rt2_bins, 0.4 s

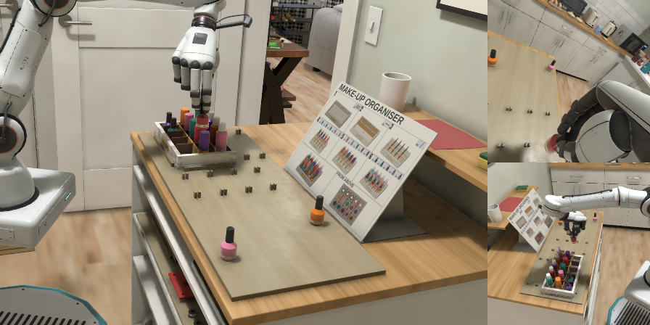R 534 179 210, 1 -2 -100, -5 -100 2, 6, tips 22 52 176, 34 81 178, 9 78 178, -15 61 80, -31 59 72. Camera 702 -1221 668, -3 92 -40, 99 7 8

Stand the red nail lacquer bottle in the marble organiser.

0 87 191 121 127 128 125 255 128 128 128 128 128 128 128 128 128 128 128 128 128 128 128
